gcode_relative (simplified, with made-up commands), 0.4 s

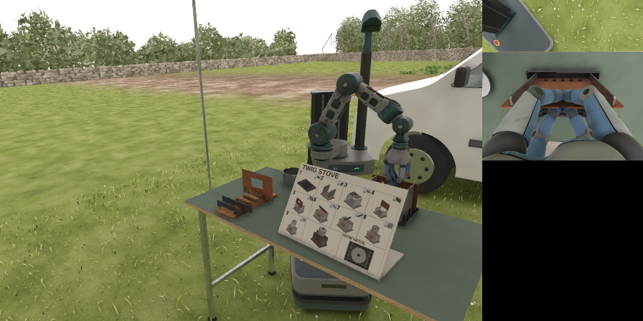R 390 209 905, 2 -3 -100, 99 10 2, 2, tips 0 -11 156, 11 0 156, 0 10 156, -10 0 157. Base. Camera 1747 -310 1479, -94 -12 -32, -11 99 -5

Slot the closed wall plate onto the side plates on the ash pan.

G91 G1 X1.1 Y0.0 Z-1.9 A0.0 B0.0 C0.0 S7.8
M100 (thumb) 0.0 -24.5 13.3
M100 (index) 36.5 3.0 25.3
M100 (middle) 0.0 34.8 24.5
M100 (ring) -36.6 3.0 25.2
